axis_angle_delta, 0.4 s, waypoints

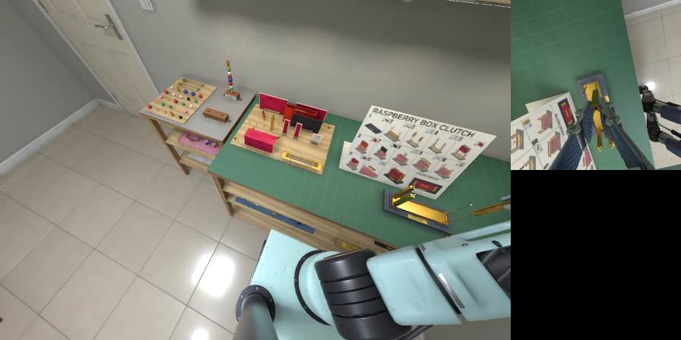R 452 -459 246, -1 -1 -100, -100 0 1, 13. Base. Camera -18 163 720, 47 21 -85, 40 -91 0

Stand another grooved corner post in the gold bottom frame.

position: 0.0 0.0 -0.7; gripper: 0.0
base: 0.0 0.0 0.0
